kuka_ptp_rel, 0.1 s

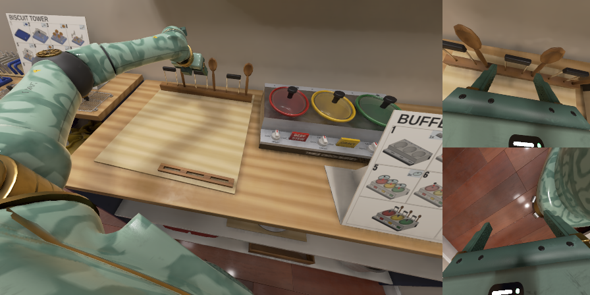R joints 30 32 -122 56 -135 22 -118, 83 -323 407, -26 0 -97, -1 100 0, 110. L joints 98 57 -90 72 76 -60 58, 705 481 995, 68 21 -70, 28 -96 -2, 78. Torso joints 278. Base. Head 30 50. Camera 157 39 1309, 56 32 -77, 50 -87 0

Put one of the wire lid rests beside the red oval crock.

; hold
